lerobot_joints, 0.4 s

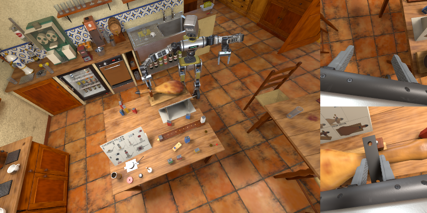R joints 66 74 -42 62 -94 86 -30, 490 -582 296, 44 12 -89, 24 -97 -1, 27. L joints 111 67 -82 123 -91 88 49, 429 248 382, 49 -7 -87, -13 -99 1, 85. Torso joints 484. Base. Camera 1536 -392 1421, -55 -7 -83, 9 99 -14
{"right_j1.pos": 66.3, "right_j2.pos": 74.1, "right_j3.pos": -41.7, "right_j4.pos": 62.3, "right_j5.pos": -94.0, "right_j6.pos": 85.9, "right_j7.pos": -29.7, "right_grip.pos": 24, "left_j1.pos": 110.8, "left_j2.pos": 67.3, "left_j3.pos": -82.0, "left_j4.pos": 123.0, "left_j5.pos": -90.5, "left_j6.pos": 88.2, "left_j7.pos": 48.9, "left_grip.pos": 78, "t1.pos": 484.3, "forward.pos": 0.0, "left.pos": 0.0, "turn_left.pos": 0.0}

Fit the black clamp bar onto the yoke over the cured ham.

{"right_j1.pos": 66.0, "right_j2.pos": 71.7, "right_j3.pos": -42.1, "right_j4.pos": 56.8, "right_j5.pos": -94.9, "right_j6.pos": 83.9, "right_j7.pos": -33.7, "right_grip.pos": 0, "left_j1.pos": 110.8, "left_j2.pos": 67.3, "left_j3.pos": -82.0, "left_j4.pos": 123.0, "left_j5.pos": -90.5, "left_j6.pos": 88.2, "left_j7.pos": 48.9, "left_grip.pos": 78, "t1.pos": 484.3, "forward.pos": 0.0, "left.pos": 0.0, "turn_left.pos": 0.0}
